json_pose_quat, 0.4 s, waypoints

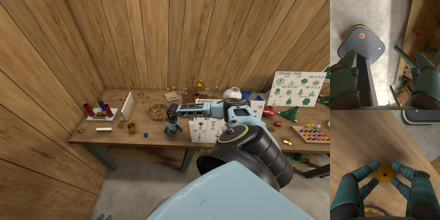R 411 -387 786, 0 0 -100, -1 100 0, 22, tips 19 -19 130, 19 20 130, -19 20 131, -19 -20 131. L 240 171 793, 11 -37 -92, 67 -65 34, 112, tips 19 66 131, 19 -66 131, -19 -66 131, -19 66 131. Base. Head -42 45. Camera 112 -56 1458, 53 -47 -71, -67 -74 0
{"right": {"position": [0.411, -0.387, 0.786], "rotation": [0.001, -0.005, 1.000, 0.001], "gripper": 0.022, "thumb": [0.019, -0.019, 0.130], "index": [0.019, 0.020, 0.130], "middle": [-0.019, 0.020, 0.131], "ring": [-0.019, -0.020, 0.131]}, "left": {"position": [0.240, 0.171, 0.793], "rotation": [0.198, 0.909, 0.366, -0.020], "gripper": 0.112, "thumb": [0.019, 0.066, 0.131], "index": [0.019, -0.066, 0.131], "middle": [-0.019, -0.066, 0.131], "ring": [-0.019, 0.066, 0.131]}, "base": [0.000, 0.000, 0.000], "head": [-0.731, 0.784]}

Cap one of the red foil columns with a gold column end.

{"right": {"position": [0.474, -0.406, 0.930], "rotation": [0.000, -0.005, 1.000, 0.002], "gripper": 0.008, "thumb": [0.019, -0.010, 0.127], "index": [0.019, 0.005, 0.125], "middle": [-0.019, 0.005, 0.125], "ring": [-0.019, -0.004, 0.126]}, "left": {"rotation": [0.197, 0.909, 0.366, -0.020]}}
